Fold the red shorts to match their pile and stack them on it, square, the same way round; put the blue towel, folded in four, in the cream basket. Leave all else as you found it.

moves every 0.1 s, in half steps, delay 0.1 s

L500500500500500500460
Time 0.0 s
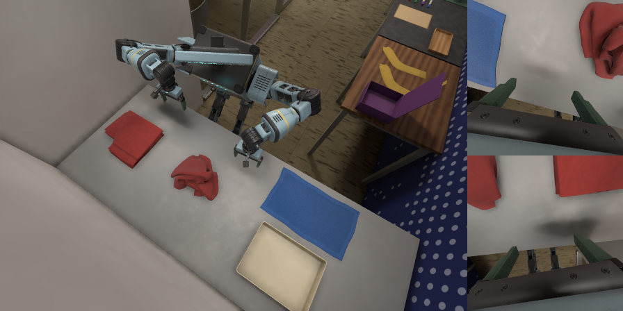C565 R429726428500600499411500546110e374688478 L524742356501600500411500545110e588681399

L499500499500502500460
L496502499500502500460
L493506499499506501462
L489508497499510501500
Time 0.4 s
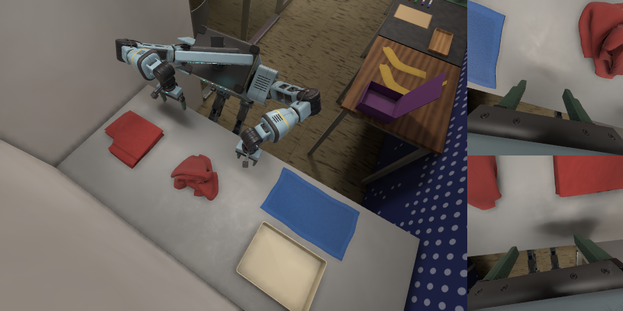C565 R429726428500600499411500546110e374688478 L523742356501600500411500546066e587681399

L484512496499514501500
L479514493499518504500
L474518492499522504500
L470520490496526504500
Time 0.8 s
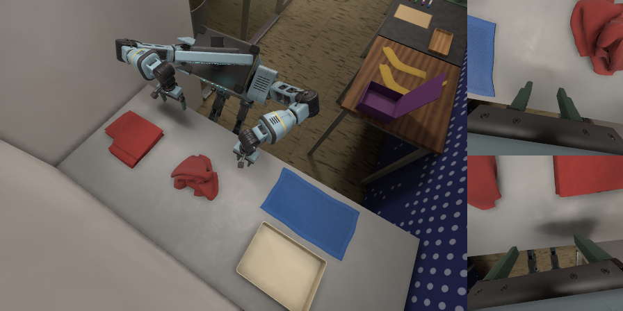C565 R429726428500600499411500546110e374688478 L519745354498600499417499556049e586682397

L467522491496528504500
L467522491497528506500
L467522491497528506500
L465522491497528506500
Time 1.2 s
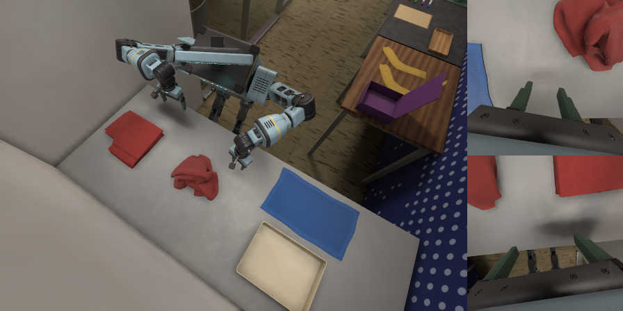C565 R429726428500600499411500546110e374688478 L513749352494600498431498572049e582684394

L465522491497528506500
L467524491496528504500
L467524491496528504500
L467522491497528506500
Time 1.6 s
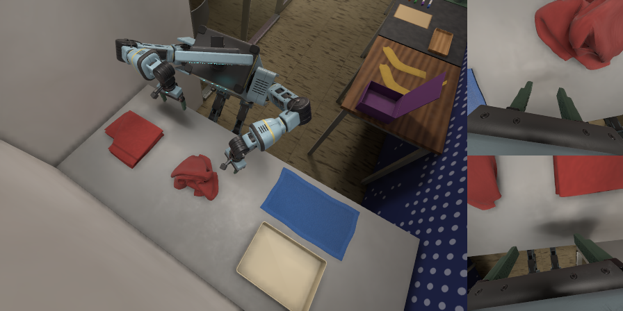C565 R429726428500600499411500546110e374688478 L505755350491600497448497585049e577686391

L467522491497528506500
L467522491497528506500
L466522492497528506500
L466522492496528504500
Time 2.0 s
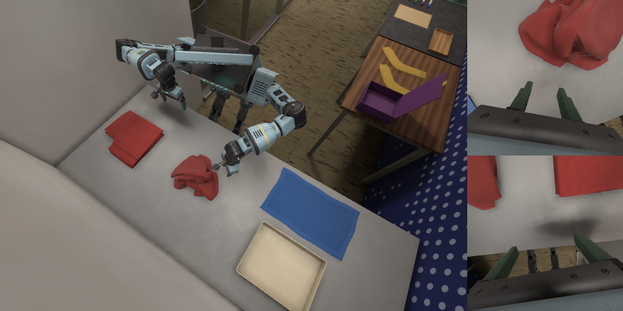C565 R429726428500600499411500546110e374688478 L498759348486599498467497594049e573689388

L467522491496528504500
L466522492497530506500
L470522493497526506500
L473518493496522504500
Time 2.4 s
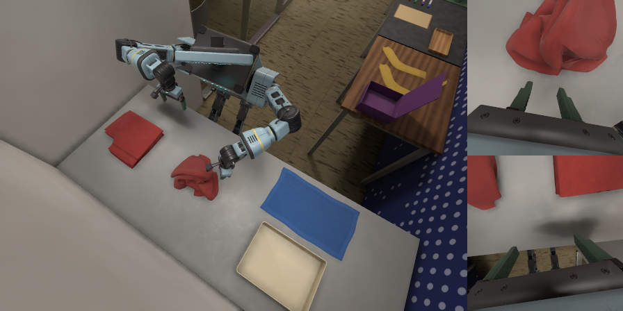C565 R429726428500600499411500546110e374688478 L491764347482598500488498599049e568693385

L479514493497518503500
L483512495499516501500
L487508496500510503500
L492506500500506503500
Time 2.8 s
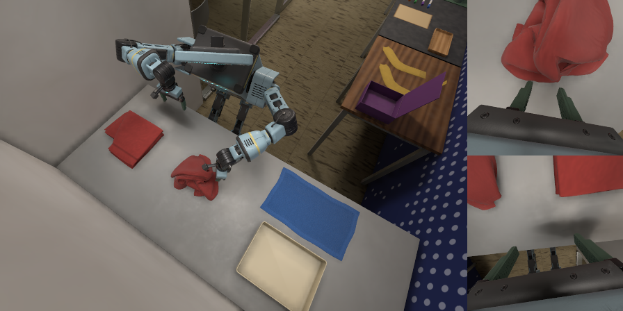C565 R429726428500600499411500546110e374688478 L487767346480598501501500600049e564696383

L496502499499504501500
hold
L500500500
hold
hold
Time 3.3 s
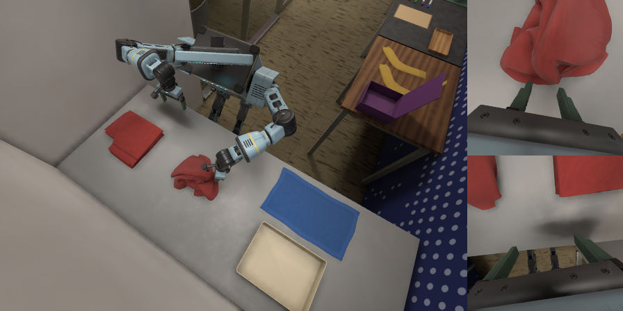C565 R429726428500600499411500546110e374688478 L486768345479598501504500600049e563697382

L500506500
L497512500
L497522500
L496532499
L494538500e494524492
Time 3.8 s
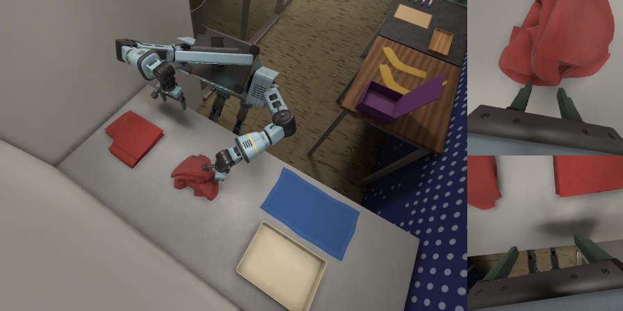C565 R429726428500600499411500546110e374688478 L485770345479598501504500600049e563698382

L493536499500498500500e494532489
L496532499e500530492
L497524500
L499516501
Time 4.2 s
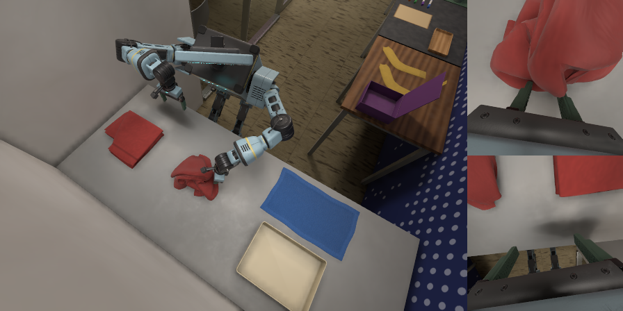C565 R429726428500600499411500546110e374688478 L484778345479598501503500600049e562703380

hold
hold
hold
L499500499
L499504499
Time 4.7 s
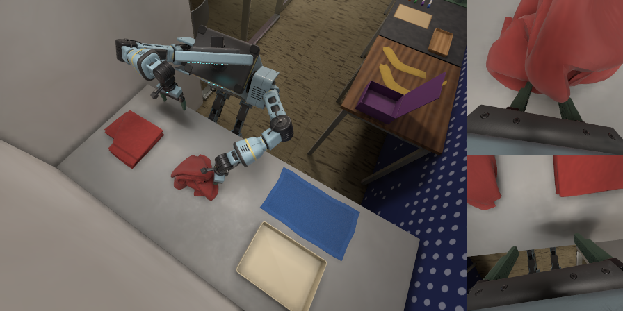C565 R429726428500600499411500546110e374688478 L484780345479598501503500600049e562704380

L499506501
L500508500
L499508499
L499508499
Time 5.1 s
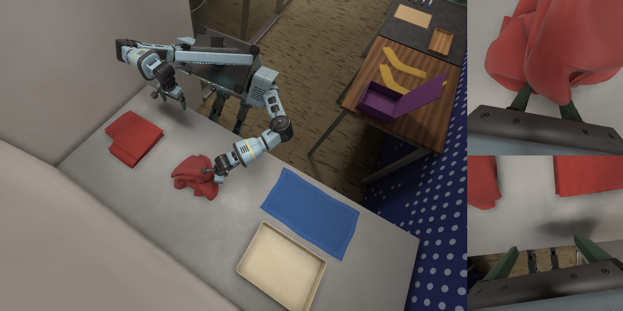C565 R429726428500600499411500546110e374688478 L484781345479598501503500600049e561705380

L499506501
L499508501
L499508501
L499508499
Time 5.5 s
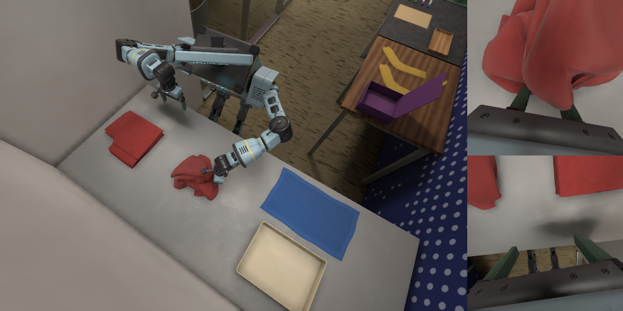C565 R429726428500600499411500546110e374688478 L483783346479598501503500600049e561705379

L499506499
L500506500
L500506500
L500506500500500500494
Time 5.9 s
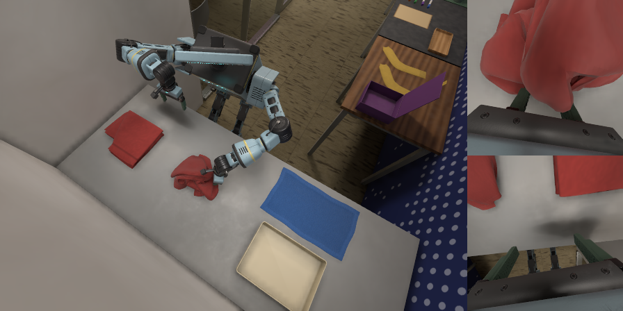C565 R429726428500600499411500546110e374688478 L483783345479598500503500600049e560706379

hold
hold
L500506500
hold
hold
L499508501
hold
hold
L500506500
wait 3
L499508501
hold
hold
L500506500
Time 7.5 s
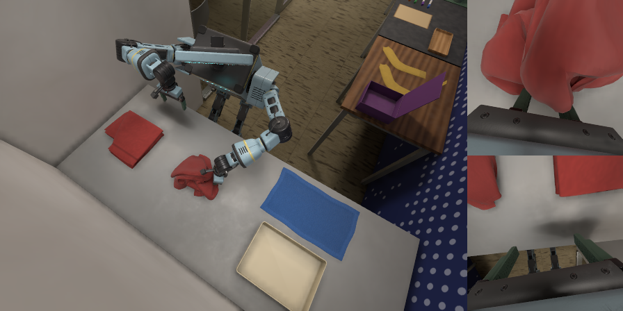C565 R429726428500600499411500546110e374688478 L483783345479598500503501600043e560706379

hold
hold
L500508500
hold
hold
hold
hold
L500506500
hold
hold
L500508500
hold
hold
L500506500
hold
L500508500
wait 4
L500506500
hold
hold
L500508500
hold
hold
hold
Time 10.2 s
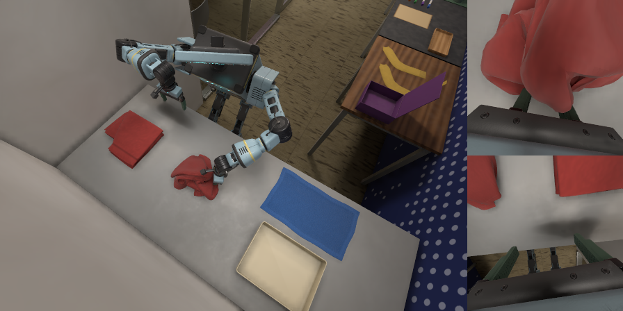C565 R429726428500600499411500546110e374688478 L483784345479598500503500600043e560706379

hold
L500506500
hold
hold
L499508501
hold
L500506500501500499493
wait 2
L500508503
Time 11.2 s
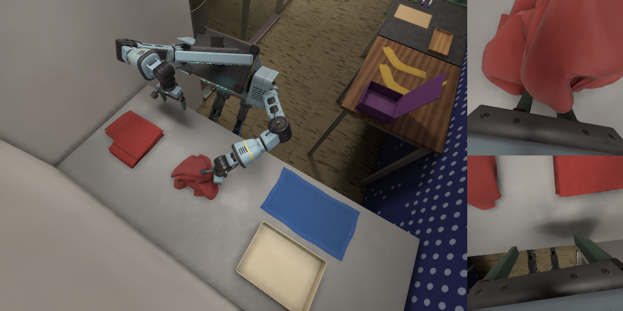C565 R429726428500600499411500546110e374688478 L483783345479598500503500600037e560706379

L500508503501500501494
hold
L500508500501500499494
hold
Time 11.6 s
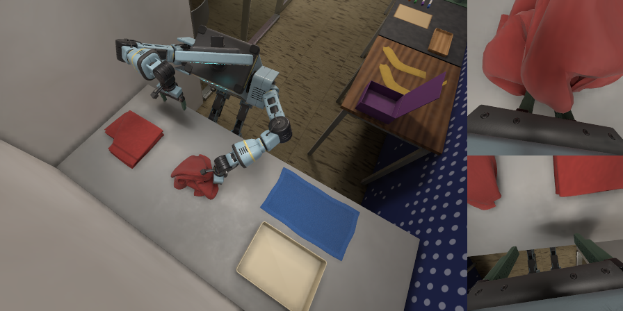C565 R429726428500600499411500546110e374688478 L483783345479598500503500600025e560706379

L501508501501500499497
hold
L501508501500500500496
hold
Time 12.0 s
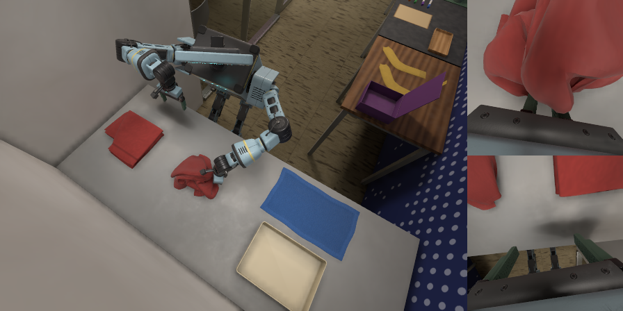C565 R429726428500600499411500546110e374688478 L483783345479598500503500600019e560706379

L501508501503500500493
hold
L501508501501500499495
hold
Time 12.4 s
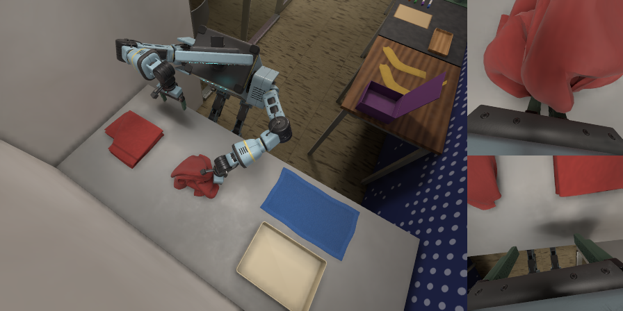C565 R429726428500600499411500546110e374688478 L483783345479598501503500600010e560706379

L500510500500500500495
L501510499500500500495
L503510500
hold
hold
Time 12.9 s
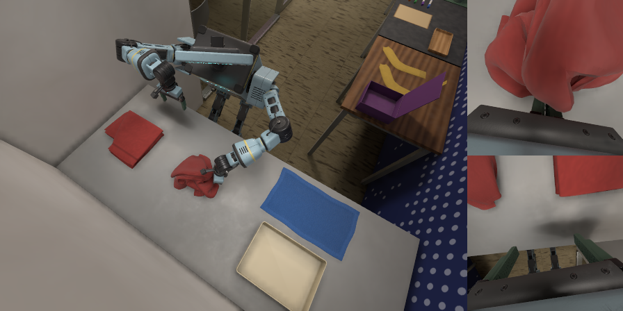C565 R429726428500600499411500546110e374688478 L483783345478598500503500600004e561706379

L500508500501500499490
hold
hold
L501508501
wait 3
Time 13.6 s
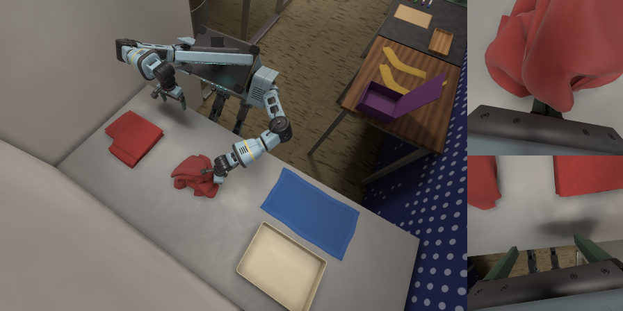C565 R429726428500600499411500546110e374688478 L483783345479598500503500600004e561706379

L501500499
L503498500
L503492500
L504486499
L504480499
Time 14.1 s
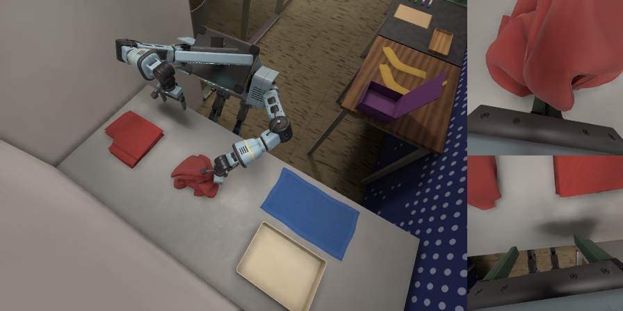C565 R429726428500600499411500546110e374688478 L483782345479598501503500600003e561705379

L504474499
L504466499
L504460499
L506456497
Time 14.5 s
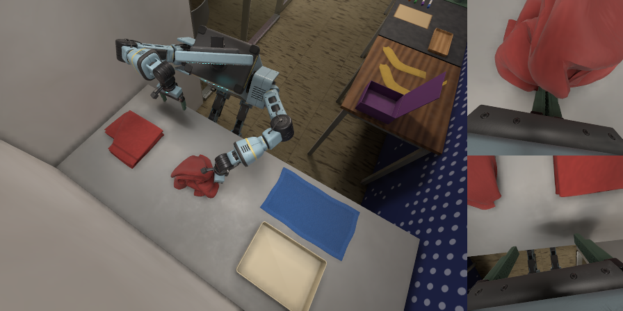C565 R429726428500600499411500546110e374688478 L484777345479598501503500600003e562703380

L506452497
L501448499
L500444500499498504500
L497440500499492513500
